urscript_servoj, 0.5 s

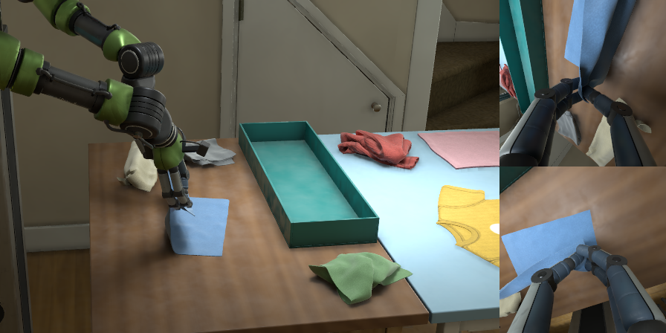R joints -5 -35 102 51 -46 82, 275 -145 108, 23 0 -97, -36 -93 -9, 0, tips 0 -6 146, 12 -1 146, -12 3 147. L joints -46 -26 100 6 -79 45, 271 86 106, 54 0 -84, -84 -1 -54, 0, tips 0 5 146, 12 -6 148, -12 -4 146. Torso joints 835. Base. Camera 127 -1543 788, 18 90 -39, 98 -18 4
servoj([-0.0810, -0.6059, 1.7736, 0.8932, -0.8063, 1.4312]) # right
rq_move(255) # right
set_thumb([0.000, -0.006, 0.146]) # right
set_index([0.012, -0.001, 0.146]) # right
set_middle([-0.012, 0.003, 0.147]) # right
servoj([-0.7981, -0.4539, 1.7432, 0.1025, -1.3779, 0.7859]) # left
rq_move(255) # left
set_thumb([0.000, 0.005, 0.146]) # left
set_index([0.012, -0.006, 0.148]) # left
set_middle([-0.012, -0.004, 0.146]) # left
set_torso([0.835])
set_base([0.000, 0.000, 0.0000])

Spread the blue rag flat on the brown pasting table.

servoj([-0.0994, -0.6250, 1.6688, 0.9523, -0.7549, 1.3675]) # right
set_thumb([0.000, 0.008, 0.138]) # right
set_index([0.012, -0.010, 0.141]) # right
set_middle([-0.012, -0.010, 0.141]) # right
servoj([-0.9517, -0.4689, 1.6371, 0.1433, -1.2573, 0.9121]) # left
rq_move(254) # left
set_thumb([0.000, -0.011, 0.138]) # left
set_index([0.012, 0.009, 0.141]) # left
set_middle([-0.012, 0.005, 0.142]) # left
